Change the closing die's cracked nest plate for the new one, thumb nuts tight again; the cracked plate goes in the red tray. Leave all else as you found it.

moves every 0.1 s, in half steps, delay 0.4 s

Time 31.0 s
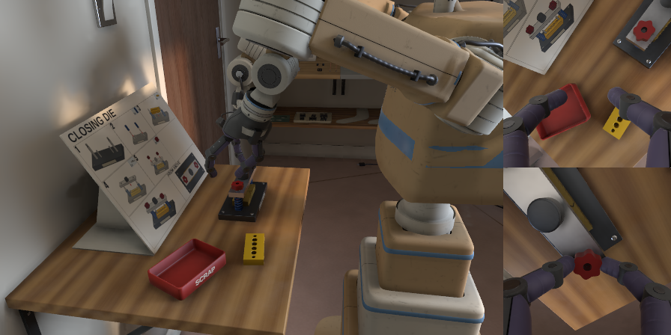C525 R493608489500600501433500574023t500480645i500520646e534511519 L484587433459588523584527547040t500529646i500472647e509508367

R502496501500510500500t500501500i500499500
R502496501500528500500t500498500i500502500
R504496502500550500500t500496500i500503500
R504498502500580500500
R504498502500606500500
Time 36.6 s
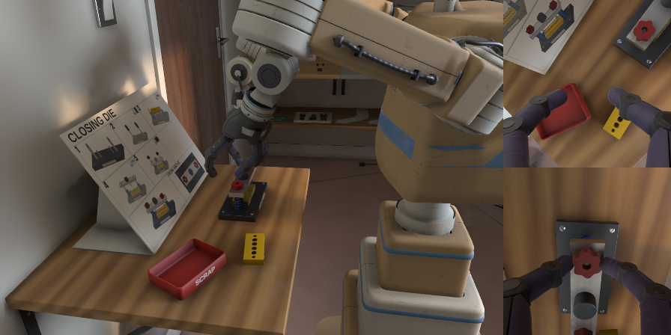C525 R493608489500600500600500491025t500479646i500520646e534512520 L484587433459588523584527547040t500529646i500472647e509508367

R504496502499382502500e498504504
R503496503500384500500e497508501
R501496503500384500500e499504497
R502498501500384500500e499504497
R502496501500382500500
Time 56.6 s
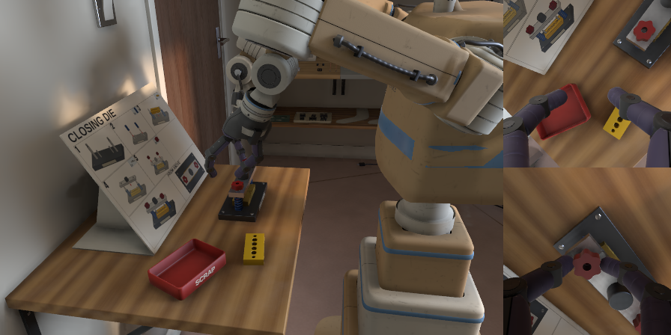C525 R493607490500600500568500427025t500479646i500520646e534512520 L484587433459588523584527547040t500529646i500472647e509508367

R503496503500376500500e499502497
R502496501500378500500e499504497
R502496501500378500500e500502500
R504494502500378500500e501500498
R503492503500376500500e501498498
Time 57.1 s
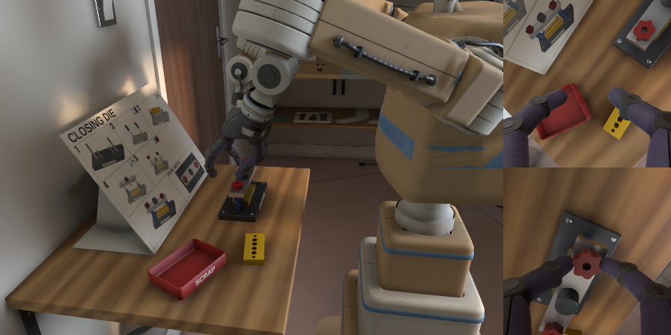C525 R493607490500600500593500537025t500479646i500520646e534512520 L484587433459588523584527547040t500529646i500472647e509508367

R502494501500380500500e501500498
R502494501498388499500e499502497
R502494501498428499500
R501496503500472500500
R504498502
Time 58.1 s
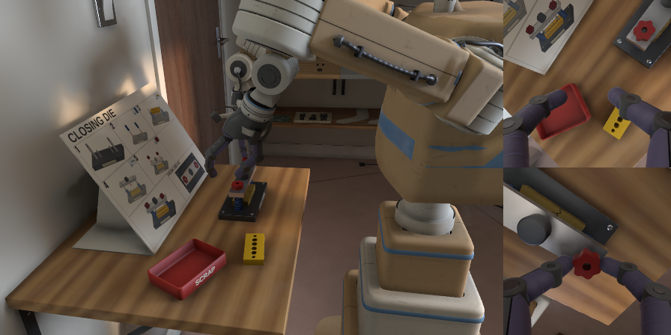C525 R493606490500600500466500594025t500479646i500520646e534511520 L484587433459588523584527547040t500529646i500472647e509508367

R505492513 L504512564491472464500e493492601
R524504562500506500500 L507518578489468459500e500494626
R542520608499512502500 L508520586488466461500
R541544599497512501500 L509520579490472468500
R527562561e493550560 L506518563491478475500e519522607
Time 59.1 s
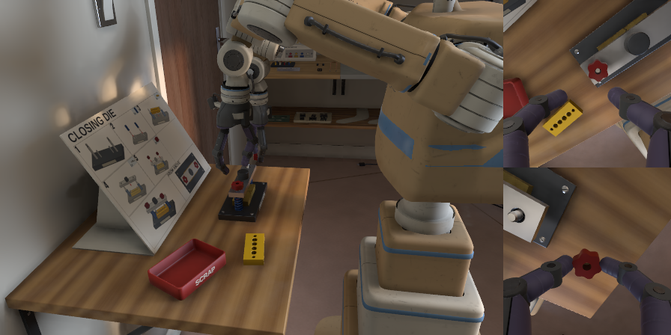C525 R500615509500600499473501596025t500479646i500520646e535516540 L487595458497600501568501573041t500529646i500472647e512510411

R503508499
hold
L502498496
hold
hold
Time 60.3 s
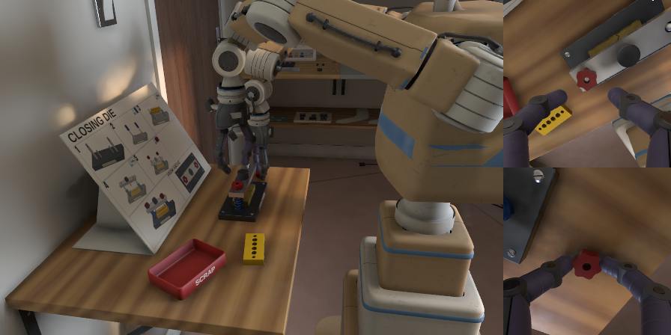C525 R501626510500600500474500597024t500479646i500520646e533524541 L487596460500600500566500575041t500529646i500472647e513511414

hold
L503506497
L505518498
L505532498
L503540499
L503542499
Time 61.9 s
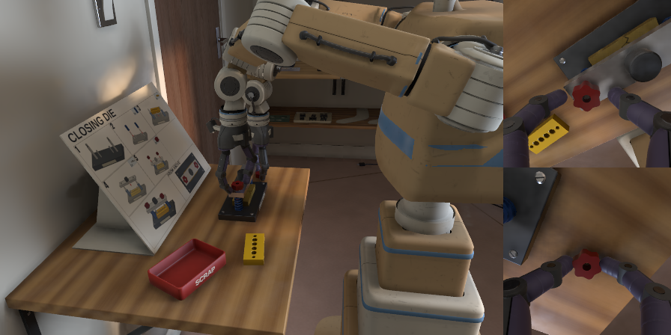C525 R501626509500600500474500597024t500479646i500520646e533524541 L487608460500600500566500575041t500529646i500472647e510518414

Rt500497500i500503500 Lt500475490i500535484
Rt500495500i500505500 Lt500469485i500542475
Rt500493500i500507500
Rt500496500i500508500 Lt500471486i500541476
Ri500507500 L500496500
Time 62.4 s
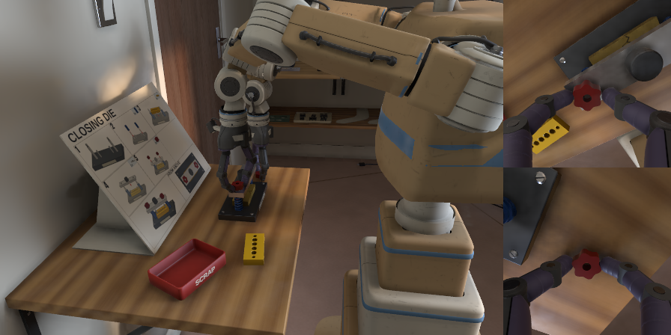C525 R501626509500600500474500597028t500477646i500521647e533524541 L487608460500600499566500575024t500521645i500480645e510518414

Ri500506500 L500496500502492501500
R503492499 L500496500502450501500
R503482499i500502500 L500496500500406500500
R502464501i500498500 L500496500500382500500e498514504
R502446501500500504500i500497500 L500496500499378502500e500508504
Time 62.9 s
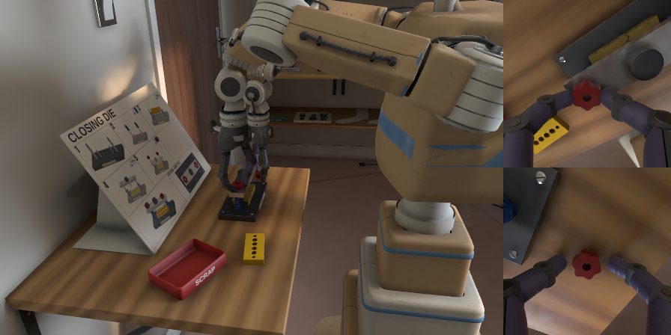C525 R501626509500600500474500597042t500472646i500530646e533524541 L487608460500600500565500576022t500520645i500481645e510519414

R504424502497504523500 L499494497499374502500e501500503
R507408503492510540500i500498500 L499496497499374502500
R509408504487512553500 L500496496499376502500e499506502
R509416504485512557500 L500496496499374502500e501500503
R508438501488510545500 L500496494500376500500e501500503
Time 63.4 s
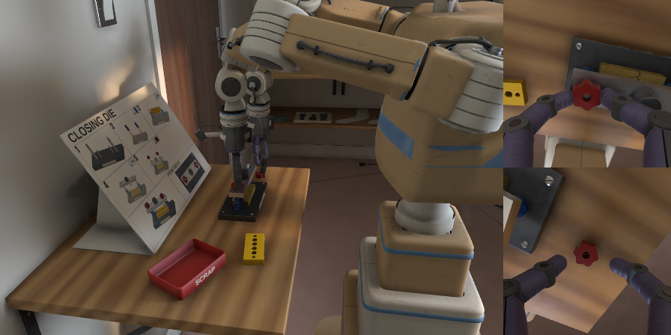C525 R501615510493600499475499597041t500472646i500529646e537517545 L487608460501600500473500596022t500520645i500481645e509521414

R506458500492508531500 L500496494500374500500e501500503
R503480497498504516500 L500496494500376500500e503496503
R502492496500500506500 L503496493498378499500
L503496493498374499500e500506504
R503498499 L505496493500376500500e502500505
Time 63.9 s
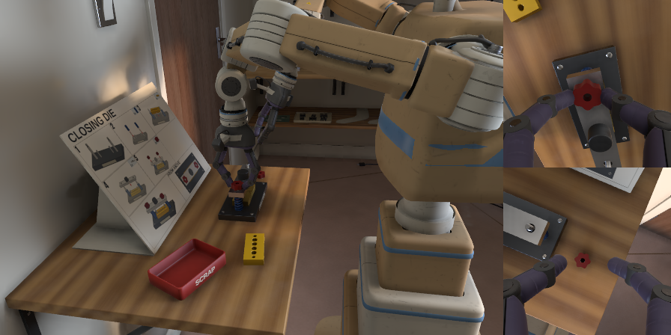C525 R501597511453588492485500599040t500472646i500528646e548507560 L487608461500600500402500518022t500520645i500481645e509521413

L505496493499378502500e501500503
L507496494500374500500e501500503
L507496494500376500500e502500505
L507496494500376500500e502500505
L508496497501376498500e502500505
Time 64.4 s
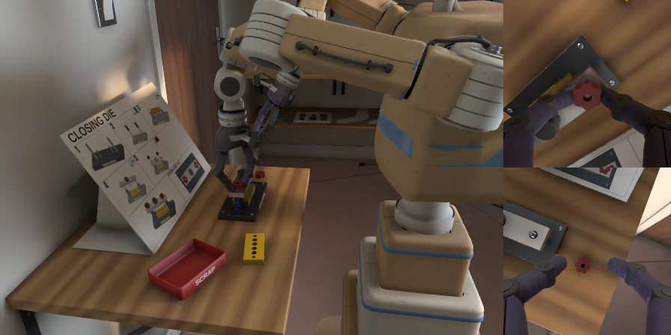C525 R501596511450586492485500599040t500472646i500528646e549507560 L486608461500600500440500420022t500520645i500481645e509521413

L508496497501378498500e502500505
L507496499500376500500
L507496499500382500500e500508504
L506496500501424498500
L506496500500470500500
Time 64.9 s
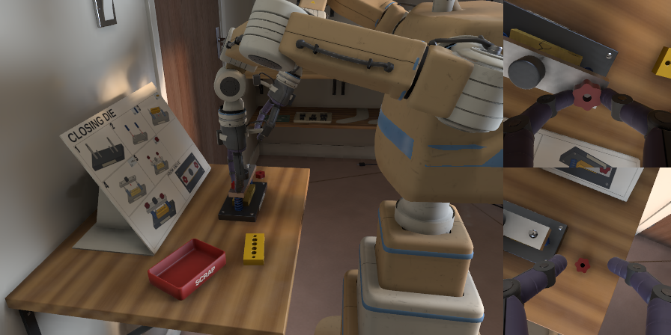C525 R501596511450587492485500599040t500472646i500528646e549507560 L486608460500600500545500411022t500520645i500481645e509520413

hold
hold
L506496500501502498500t500478490i500533483
L506496502501508498500t500492497i500512496
L506496502500528500500t500501500i500499500
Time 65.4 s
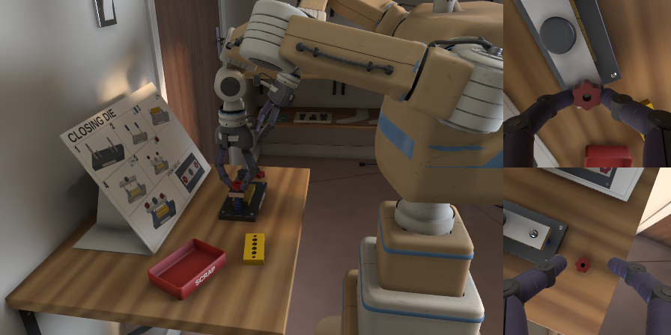C525 R501596511450587492485500599040t500472646i500528646e549507560 L487608460500600499586500448022t500519645i500481645e509521413

L506496500502552501500t500503500i500497500
L504496500503582499500t500503500e507482505
L503496499501604498500
L503496499500618500500t500501500
L502498496500618500500
L502498496500618500500i500499500
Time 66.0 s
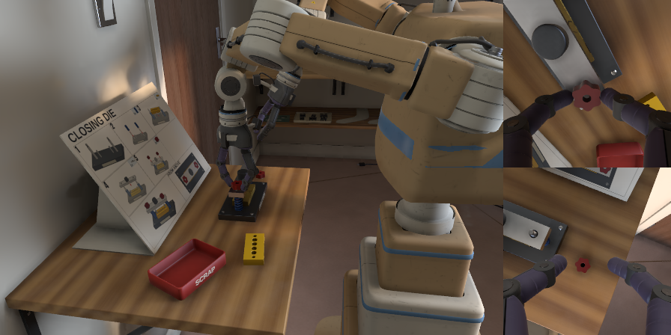C525 R501596511450587492485500599040t500472646i500528646e549507560 L487608460500600500569500428028t500522645i500477646e510519413

L502498496500616500500t500501501i500498501e505494504
L501498498502618501500t500502501e499504502
L502496496501620498500i500498501e497508501
L502496496500616500500
L503498499500618500500t500501500i500499500e502500505
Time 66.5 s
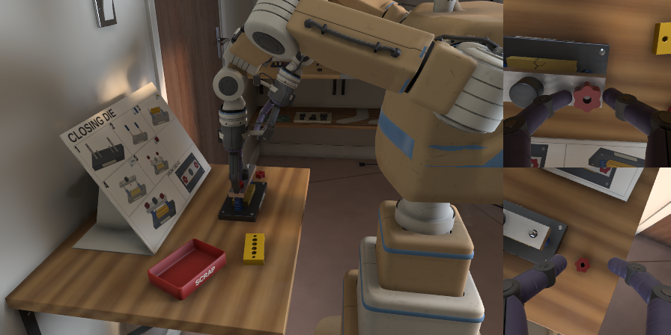C525 R501596511450587492485500599040t500472646i500528646e549507560 L487608460500600500482500402030t500524645i500477646e512515415

L503498497500618500500e501502503
L503498499500620500500e499506502
L502496496500618500500e499506502
L503496497500620500500e499504502
L503498497500618500500e499504502
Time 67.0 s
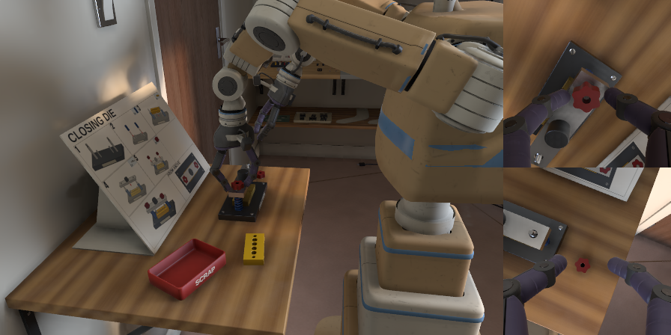C525 R501596511450587492485500599040t500472646i500528646e549507560 L487608460500600500405500468034t500525646i500475647e512514415

L501498498502618501500e499504502
L501498498501620498500e499506502
L502498496500620500500e500504504
L503498497500618500500e501500503
L503498497500620500500e501500503
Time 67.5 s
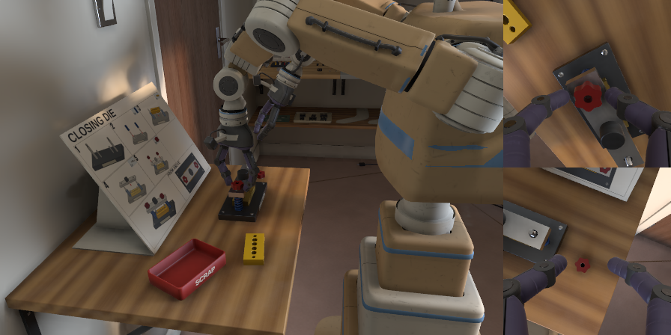C525 R501596511450587492485500599040t500472646i500528646e549507560 L487608460500600499434500575035t500526646i500475647e512514415

L503496499500618500500e501502503
L501496498501618498500e499506502
L502498496501620498500
L502498496502610501500
L503496499502570501500
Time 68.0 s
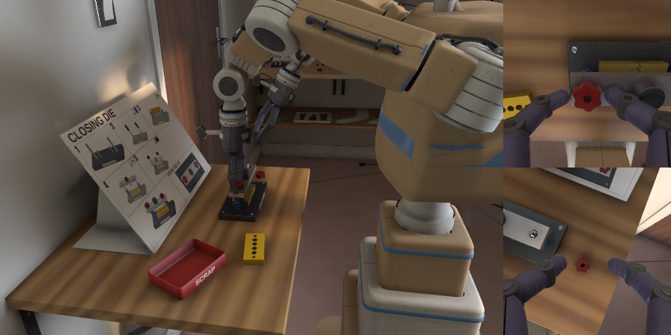C525 R501596511450587492485500599040t500472646i500528646e549507560 L487608460500600499535501594035t500526646i500475647e512514415

L503496499500528500500e499506502
hold
hold
Lt500495500i500505500
hold
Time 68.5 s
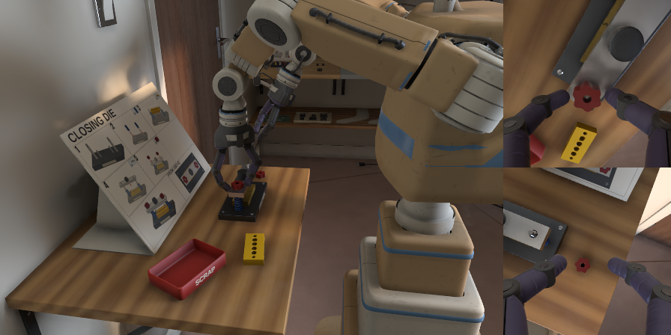C525 R501596511450586492485500599040t500472646i500528646e549507560 L487608460500600500594500535035t500526646i500475647e513512416

Li500505500
Lt500496499i500506498
Lt500488496i500519493
Lt500480491i500530486
L503498497500492500500t500480491i500530486
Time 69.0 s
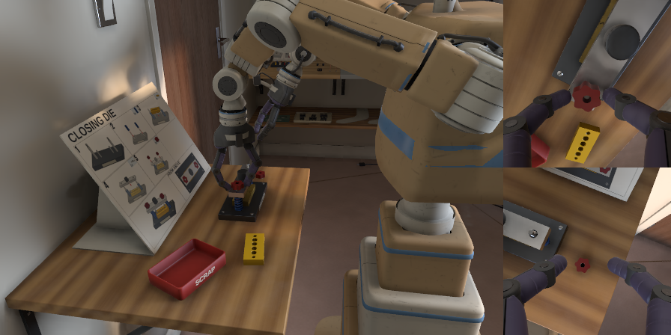C525 R501596511450587492485500599040t500472646i500528646e549507560 L487608460500600500594500534029t500523646i500477647e513513415

L503498497500454500500t500480492i500529487
L501496498500412500500t500482493i500527488
L501496498500388500500
L501496498500386500500
L502496496500388500500t500483493i500526489
L502498496499386502500
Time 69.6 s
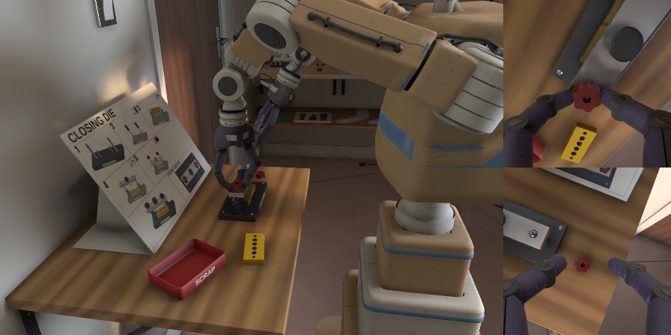C525 R501596511450587492485500599040t500472646i500528646e549507560 L487608460500600500589500546023t500520645i500480646e512514415

L501498498499384502500t500483494i500525490
L501496498499384502500e498512504
L502496496500384500500t500484494e501500503
L502496496500384500500t500485494i500524490e501500503
L502498496500386500500t500486495i500522491e501500503
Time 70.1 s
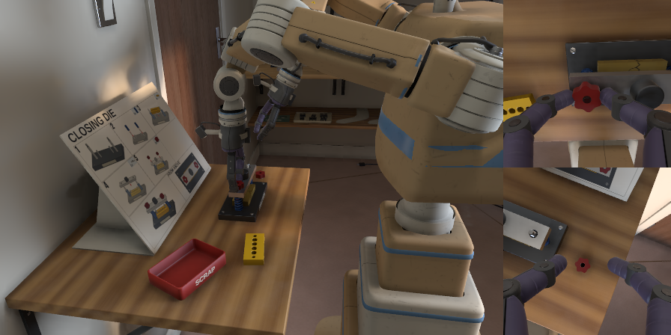C525 R501596511450587492485500599040t500472646i500528646e549507560 L487608460500600500508500600024t500520645i500480646e510520414

L502498496500384500500t500487495i500521492
L502496496499384502500i500520492e501502503
L502498496500384500500t500488496i500520493e502500505
L502496496500386500500i500519493e501500503
L502496496500388500500e501500503
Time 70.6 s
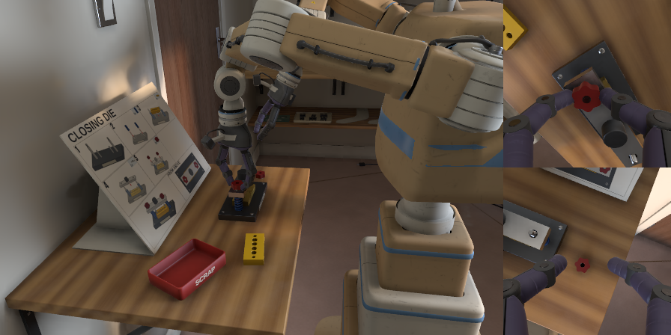C525 R501596511450587492485500599040t500472646i500528646e549507560 L487608460500600500418500558024t500520645i500480646e509521414

L502498496500386500500e501500503
L503498497500384500500t500489496i500519493e501500503
L504498495500384500500i500518493e500506504
L503498497500386500500t500490496i500517494e500506504
L503498497500384500500e502500505
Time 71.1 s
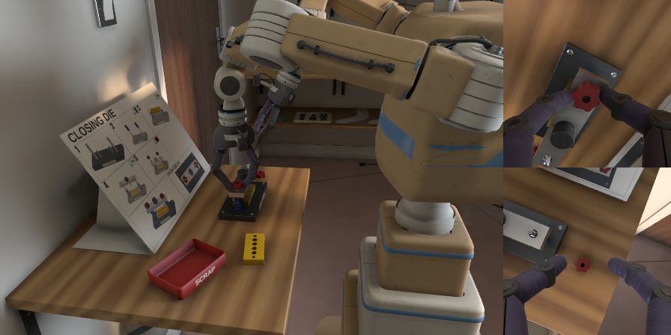C525 R501596511450587492485500599040t500472646i500528646e549507560 L487608460500600500409500459024t500520646i500479646e509521413

L503496497500386500500e502500505
L503496497500386500500t500489496i500518493e500506504
L503498497500386500500t500488496i500520493e500506504
L503498497500386500500t500487495i500520492e502500505
L503496497500392500500
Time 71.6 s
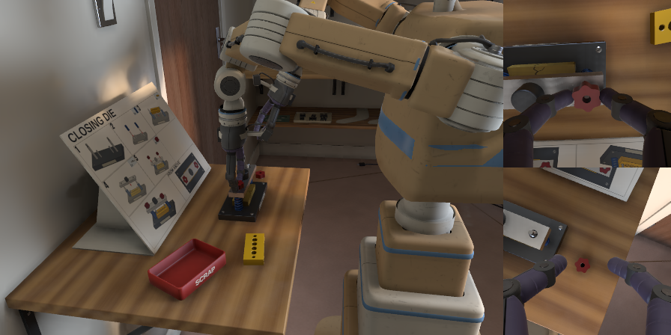C525 R501596511450587492485500599040t500472646i500528646e549507560 L487608460500600500500500400024t500520645i500479646e509520413

L503496497500430500500
L503498497500474500500
hold
hold
L503498497500504500500t500490497i500516495
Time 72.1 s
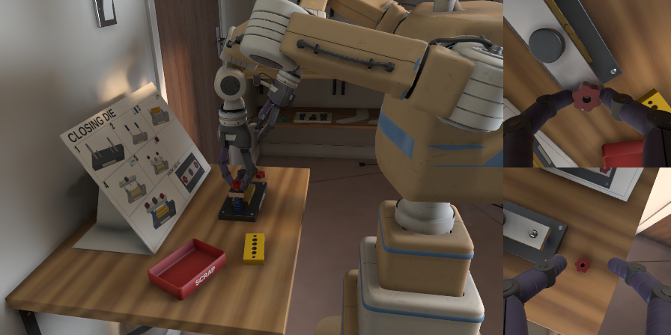C525 R501596511450587492485500599040t500472646i500528646e549507560 L487608460500600500583500444024t500520645i500480646e509522413

L502498496500510500500t500497499i500506499
L502496496500528500500t500501500i500499500
L503498497500550500500t500503500i500497500
L503498497500578500500t500503500i500496500e507484505
L502498496500602500500t500503500
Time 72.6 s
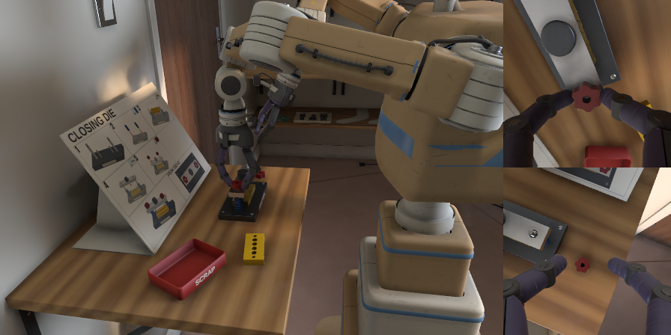C525 R501596511450587492485500599040t500472646i500528646e549507560 L487608460500600500585500447024t500520645i500480646e509522413

L502496496500614500500
L501498498501616498500e511478509
L501498498503614499500t500501500
L502498496502616501500t500501500i500499500e506490507
L503496497500618500500e501502503
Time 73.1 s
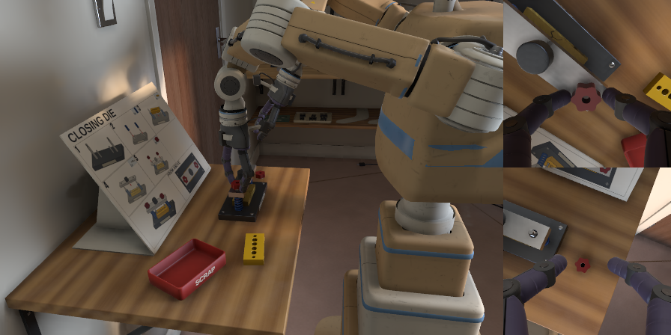C525 R501596511450587492485500599040t500472646i500528646e549507560 L487608460500600499535500406032t500524646i500475647e511517414

L503496499500614500500
L503498499500616500500t500501500e499506502
L502498496500616500500
L502498496500616500500e499504502
L502496496500616500500e499504502
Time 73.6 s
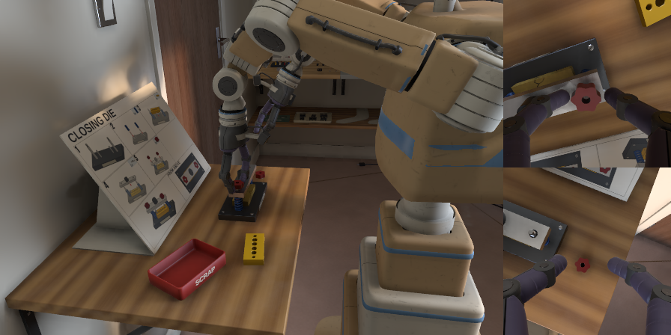C525 R501596511450587492485500599040t500472646i500528646e549507560 L487608460500600500437500422035t500526646i500474647e512514415

L503498497501616498500e499506502
L503498497500616500500e501502503
L503496499502616501500e499504502
L503496499502618501500e499504502
L502498496500614500500e500504504
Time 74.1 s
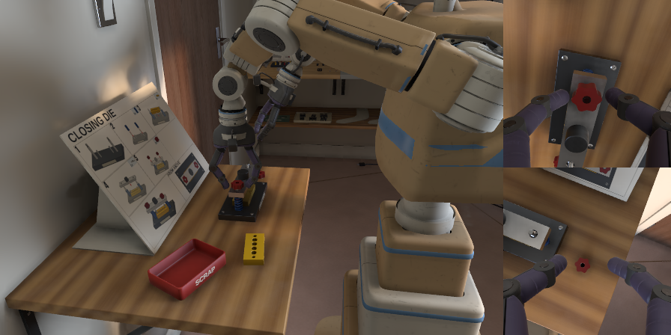C525 R501596511450587492485500599040t500472646i500528646e549507560 L487608460500600500401500517036t500526646i500474647e512514415

L502498496500616500500e500504504
L502498496500616500500e500504504
L502498496500616500500e499504502
L503496497500618500500e499504502
L503498499502616501500e499504502
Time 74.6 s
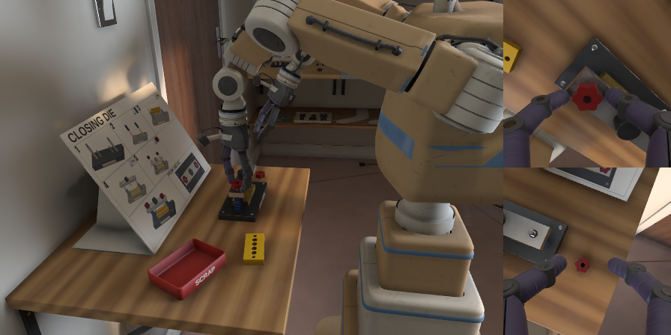C525 R501596511450587492485500599040t500472646i500528646e549507560 L487608460500600500465500594036t500526646i500474647e512514415

L501498498503614499500
L502496496500606500500
L503496497500568500500
L503498499500526500500
hold
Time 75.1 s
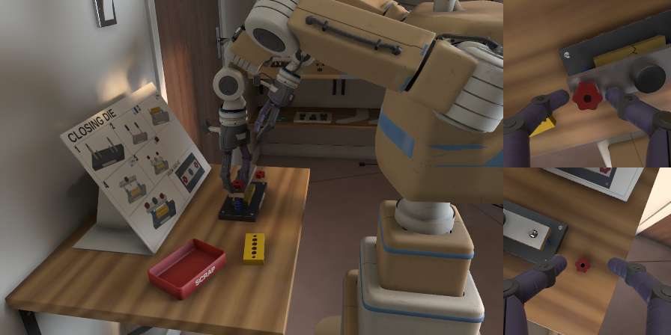C525 R501596511451587492485500599040t500472646i500528646e549507560 L487608460500600500564500577036t500526646i500474647e512513415

hold
Lt500496500i500505500
hold
Lt500496500i500505500
Lt500499500i500502499
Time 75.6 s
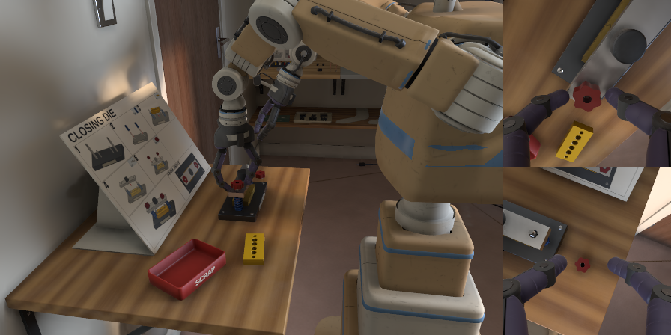C525 R501596511450587492485500599040t500472646i500528646e549507560 L487608460500600500589500545036t500526646i500474647e514512416

Lt500488496i500518493
Lt500477491i500533484
L502496496500492500500t500473487i500539479
L502496496500452500500t500475488i500536481
L503496497500406500500t500477489i500533483
L503496499500384500500t500479491i500530486
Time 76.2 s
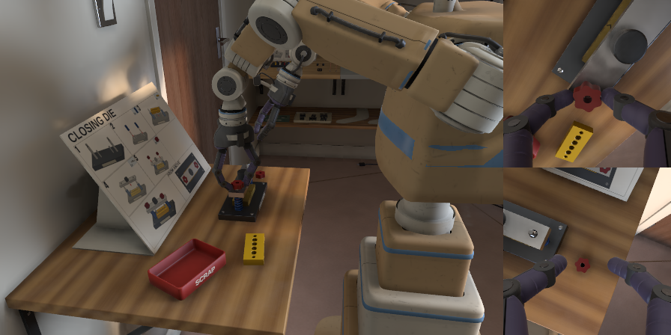C525 R501596511450587492485500599040t500472646i500528646e549507560 L487608460500600500589500545024t500521645i500481646e514512416

L501496498499378502500t500480492i500528487
L501496498499378502500t500481493i500527488
L502496496499380502500t500482493
L502496496500378500500t500483493i500525489
L502496496500378500500t500484494i500524490e496516500
